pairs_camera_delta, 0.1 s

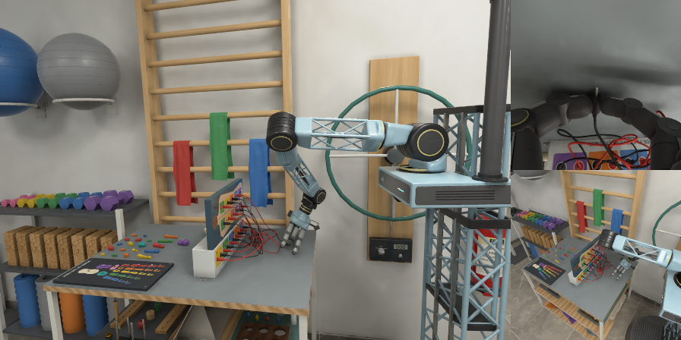R 153 357 1556, -47 88 9, -9 6 -99, 7, tips 0 -16 158, 30 124 157, 0 14 161, -30 125 157. Camera 1394, -4 -99 -15

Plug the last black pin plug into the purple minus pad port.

position x=+0 y=+1 z=-1 rotation rx=-0.3 ry=+0.0 rz=+0.0 grip=-7 thumb thumb_x=+0 thumb_y=+1 thumb_z=-1 index index_x=+0 index_y=-6 index_z=+6 middle middle_x=+0 middle_y=-4 middle_z=-3 ring ring_x=+0 ring_y=-5 ring_z=+4
